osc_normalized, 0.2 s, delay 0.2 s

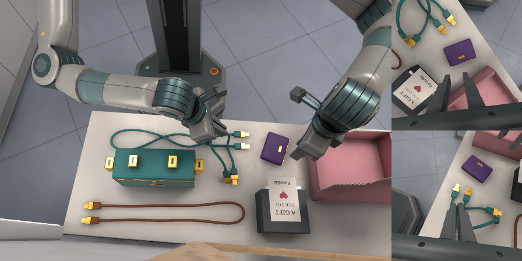R 553 218 881, -11 47 -88, 97 23 0, 5. L 610 420 921, 0 0 -100, -87 50 0, 29. Camera 849 167 1594, -38 -3 -93, -7 100 -1

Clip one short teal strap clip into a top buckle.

[-0.038, -0.017, -0.082, 0.000, 0.000, 0.000, 1.00, 0.000, 0.000, 0.000, 0.000, 0.000, 0.000, 0.55]
